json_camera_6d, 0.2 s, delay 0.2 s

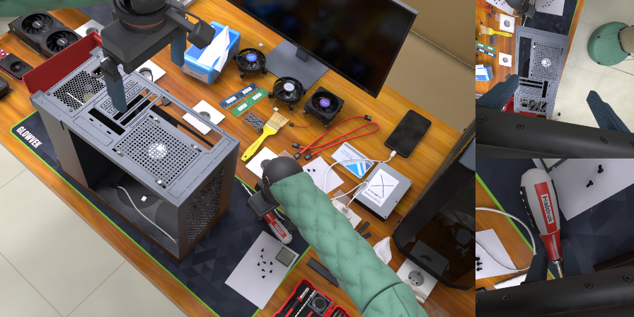R 65 131 1242, -15 44 88, -79 48 -37, 21. L -130 -117 738, -9 52 85, -63 63 -46, 110. Camera 1139, 9 -52 -85
{"right": {"position": [0.065, 0.131, 1.242], "rotation": [0.589, 0.757, -0.282, -0.794, 0.479, -0.374], "gripper": 0.021}, "left": {"position": [-0.130, -0.117, 0.738], "rotation": [0.772, 0.573, -0.274, -0.629, 0.630, -0.455], "gripper": 0.110}}

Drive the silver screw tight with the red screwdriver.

{"right": {"position": [0.068, 0.109, 1.202], "rotation": [0.481, 0.828, -0.289, -0.854, 0.368, -0.368], "gripper": 0.000}, "left": {"position": [-0.130, -0.117, 0.738], "rotation": [0.772, 0.573, -0.274, -0.629, 0.630, -0.455], "gripper": 0.110}}
